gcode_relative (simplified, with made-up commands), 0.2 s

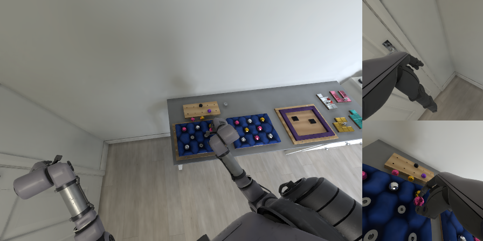R 369 -355 88, 3 5 -100, 77 -63 -1, 12, tips 14 27 124, 22 65 126, 5 44 64, -12 42 57, -28 39 52. L 574 429 169, 15 -3 -99, -71 -70 -9, 96, tips 15 12 123, 26 -105 124, 5 -106 125, -16 -106 122, -40 -102 103. Base. Camera 214 -32 802, 39 -23 -89, -52 -85 0

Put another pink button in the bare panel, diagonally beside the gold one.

T1 G91 G1 X-1.1 Y8.4 Z-2.2 A0.2 B-0.3 C1.0 S0.0
